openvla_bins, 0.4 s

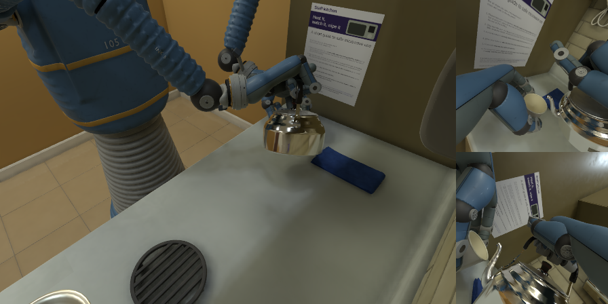R 255 -128 702, 85 51 12, 52 -85 -10, 0, tips 90 159 124, 40 74 91, 9 70 86, -21 66 75. L 209 -98 862, 23 95 -21, -97 20 -15, 54, tips 26 -32 198, 42 -112 200, 11 -112 200, -19 -65 104. Camera 563, -6 -75 -66

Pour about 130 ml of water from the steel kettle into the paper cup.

128 128 127 113 126 132 0 128 128 128 128 128 128 128 128 128 128 128 128 128 128 128 128 128 128 84 128 128 128 128 128 128 128 128 128 128 128 128
